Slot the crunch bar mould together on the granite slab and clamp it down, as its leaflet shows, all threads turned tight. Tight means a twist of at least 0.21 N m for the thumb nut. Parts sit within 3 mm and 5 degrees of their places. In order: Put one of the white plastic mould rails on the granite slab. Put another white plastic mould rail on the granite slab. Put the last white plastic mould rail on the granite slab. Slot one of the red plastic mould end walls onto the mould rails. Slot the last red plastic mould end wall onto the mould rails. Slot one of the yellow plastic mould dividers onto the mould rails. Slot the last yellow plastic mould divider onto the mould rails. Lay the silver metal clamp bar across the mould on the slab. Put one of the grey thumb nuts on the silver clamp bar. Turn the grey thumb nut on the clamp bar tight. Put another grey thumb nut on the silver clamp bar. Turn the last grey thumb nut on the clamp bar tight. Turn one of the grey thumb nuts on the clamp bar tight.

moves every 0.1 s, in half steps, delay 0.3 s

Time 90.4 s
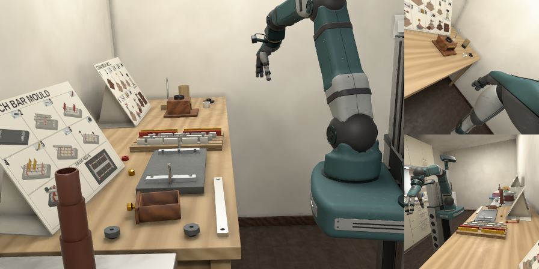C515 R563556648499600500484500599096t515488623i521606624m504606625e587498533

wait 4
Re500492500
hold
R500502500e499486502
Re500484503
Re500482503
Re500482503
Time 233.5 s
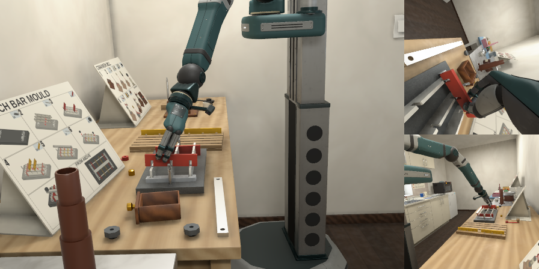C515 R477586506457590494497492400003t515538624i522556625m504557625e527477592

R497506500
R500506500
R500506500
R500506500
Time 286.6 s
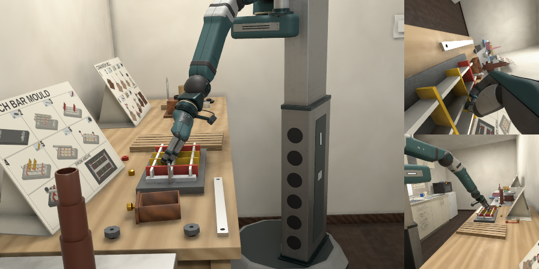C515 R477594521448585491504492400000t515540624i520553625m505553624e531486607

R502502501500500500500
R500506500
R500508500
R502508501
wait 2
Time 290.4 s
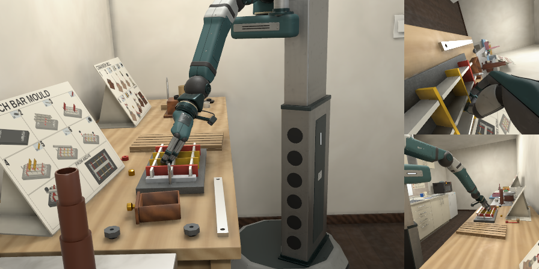C515 R477594521448585491503491400004t515536624i520553625m505556625e531486607

Ri502511502m499501501
hold
R504504498i502508502
Ri503507502
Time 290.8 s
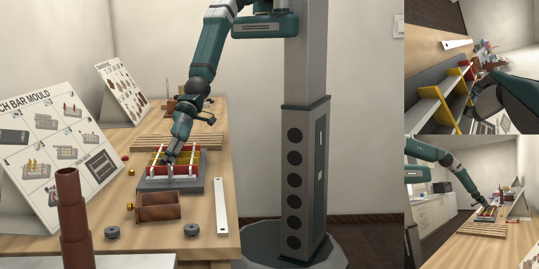C515 R477594521448585491502491400018t515530625i520562624m505563625e531486607

R503502500
R503500500i503506502
R503494500i502505501
R504482498i502504501
R504464498i501502500
R503452500
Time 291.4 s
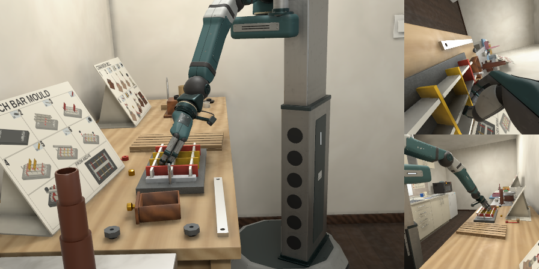C515 R477594521449585491502491400019t515530624i521566626m504563626e531486607

R499454502i499495499
R499466502i498495499
R499482502
R499492502i499498500
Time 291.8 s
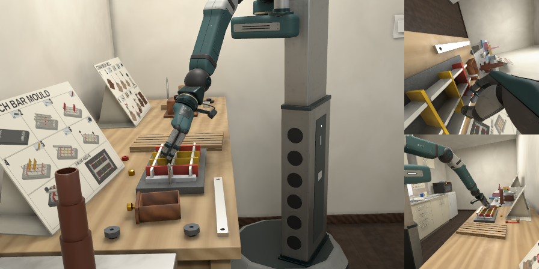C515 R478587520448585491503491400021t515530624i523569626m504563626e531478606

R500498500
R500500500
hold
hold
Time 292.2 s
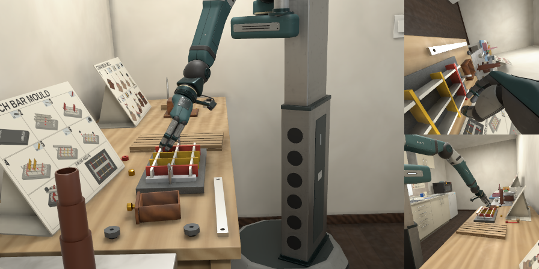C515 R477582521448585491503491400019t515530624i521564625m504563626e531473606

Ri500501500m500500499
Rt499491502i499511502m500495496
Rt499477502i497526502m501482478
Rt500465500i495535499m502480461
Rt501466497i496530496m501487458
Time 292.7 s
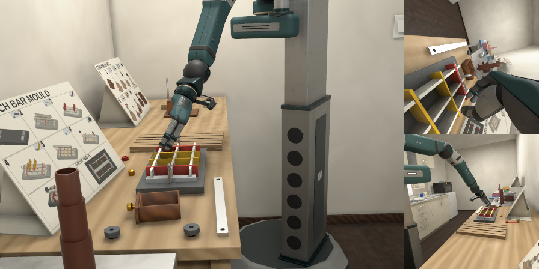C515 R477582521448585491503491400019t515530624i521564626m504563625e531473606

Rm501498472
Rm501500489
Ri499502499m501501496
Ri499501500m500500498
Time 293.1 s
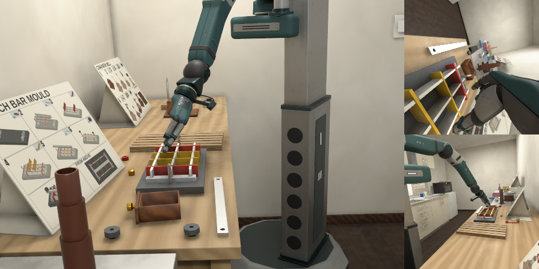C515 R477582521448585491503491400057t515498625i517598626m505542587e531473606

hold
R500494500t500513502i500486502
R500474500t500517500i500483499
R498456506501502498500t500515498i500485496
R486448525500508494500t500510493i500488486
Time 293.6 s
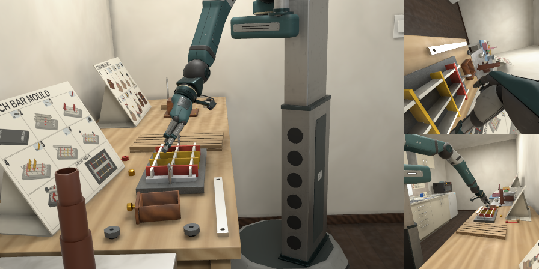C515 R477582521448585491503491400071t515488623i515605624m506543575e531473606

R471454549499518489500t500511486i501488484
R455478575497528482500t500510485i501490488
R444502597496534478500t501511489i501492495
R440514607496538478500t500504495i500498499
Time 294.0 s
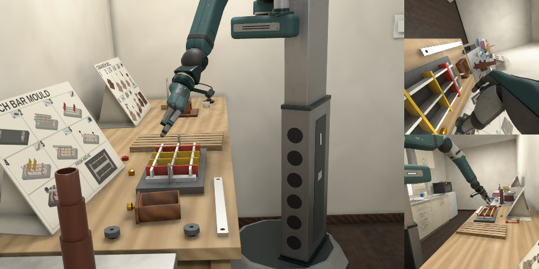C515 R475573525450587493498491400040t516507620i515582616m506543574e530465607

R442516609494540476500t500503498i500497500
R441516610493542478500
R442516614494542479500t500504499i501496499m500500498
R444516613494542479500t500502500i500499500m500501500
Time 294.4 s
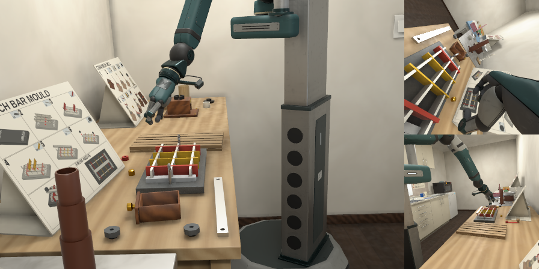C515 R466573543463593500475490404025t516518607i516573608m506543574e522456614

R446516613492542479500t501504500i501496499m500500499
R448516614492544479500t501500500i500501500m500500501
R449516615492544482500
R452516612492544482500t500500501
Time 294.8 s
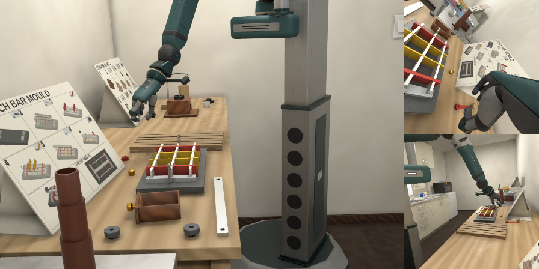C515 R453578570482598504440492420021t516521606i517571607m506544574e513453623

R457516603492540485500t500501500
R468512579494530489500
R481506552497520492500
R490502526
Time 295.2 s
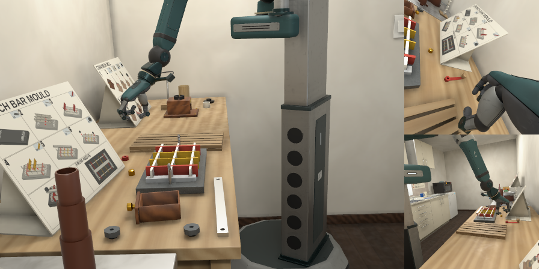C515 R444581594497600500416498445021t517522607i517571607m506543574e505452634

R496500510500502500500
hold
R500500500
B499500499
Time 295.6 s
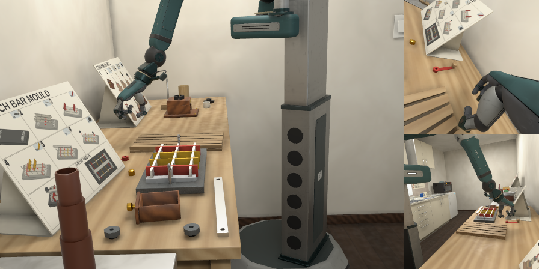C515 R441583603502600498410500456020t517523606i517572607m506543574e501453640

B495500494
B487500484
B478501474
R502498501 B470501464
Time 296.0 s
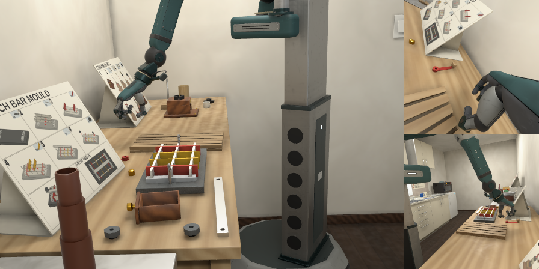C515 R441583603501600497410500456020t517523606i517572607m506543574e501453640

B463501457
B457502449
B451503440
R502500501 B445503435
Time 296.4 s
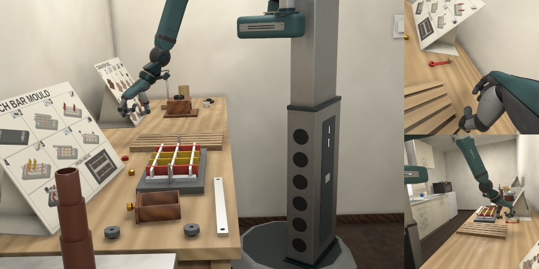C515 R443583610501600497407500463020t517523606i517572607m506543574e506453642

B441504431
B438504426
R500500503 B436505423
B435505422
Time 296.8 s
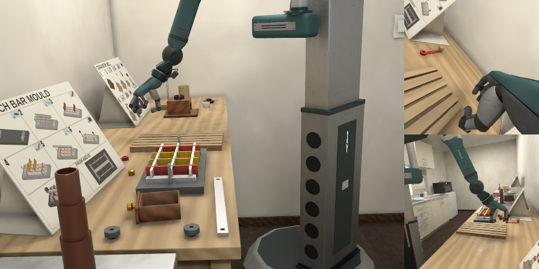C515 R451583623501600497402500480020t517523606i517572607m506543574e519453644

B434505423
B434505424
B437505426
R499500502 B440504429
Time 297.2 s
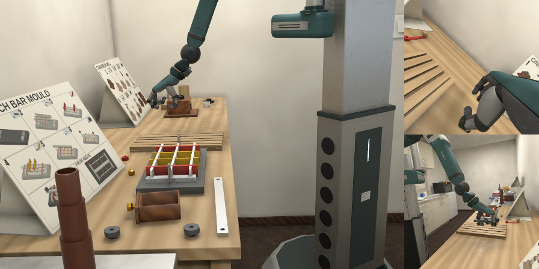C515 R468583641500600497400500507020t517523606i517572607m506543574e536453643

B444504434
B448504438
R500500500 B454503446
B460502455
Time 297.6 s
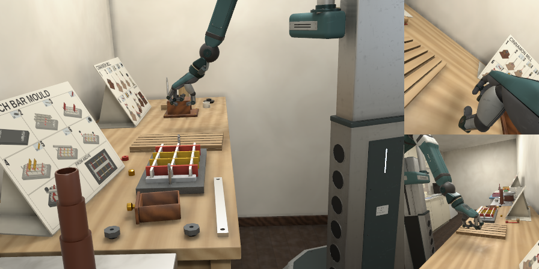C515 R485583650499600497404500530020t517523606i517572607m506543574e553453637

B467502463
R500500500 B475501470
R500500500 B483501481
B491501489
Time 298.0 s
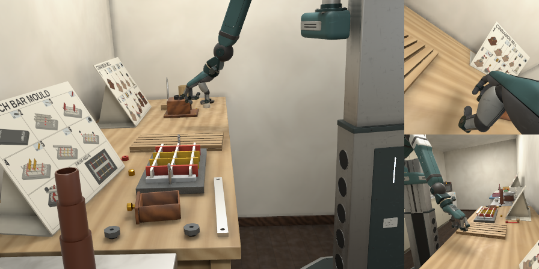C515 R497583655499600498410500543020t517523606i517572607m506543574e564453630

R497502500 B496501497
B493501504
B484501510
B474500517
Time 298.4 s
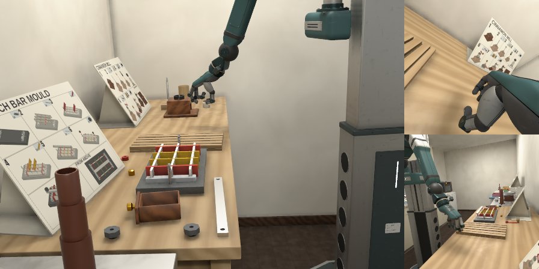C515 R503583655499600498413500549020t517523606i517572607m506543574e568453627

B465500527
R501498496 B457499533
B451499538
B445498541
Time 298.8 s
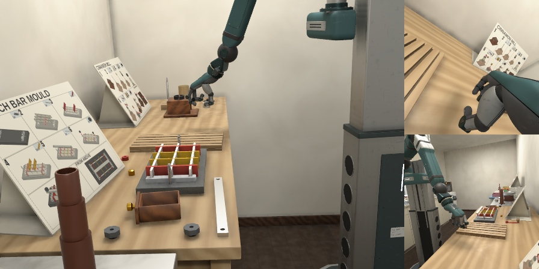C515 R500583643499600497411500546020t517523606i517572607m506543574e567453618

R501498498 B440497545
B436497547
B433497547
B432496548
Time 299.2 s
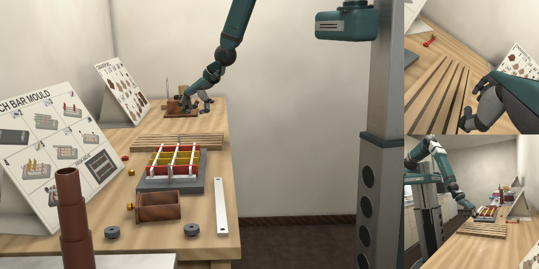C515 R496583611499600497408500538020t517523606i517572607m506543574e564453590

B431496548
B432496545
B435496543
B438497540
